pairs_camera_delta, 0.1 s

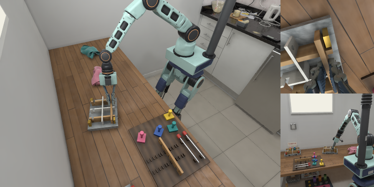R -179 53 904, 2 91 40, 99 -8 12, 9. Camera 765, 2 -69 -72

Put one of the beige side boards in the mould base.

position x=+0 y=+5 z=+5 rotation rx=+0.0 ry=+0.0 rz=-0.1 grip=-9
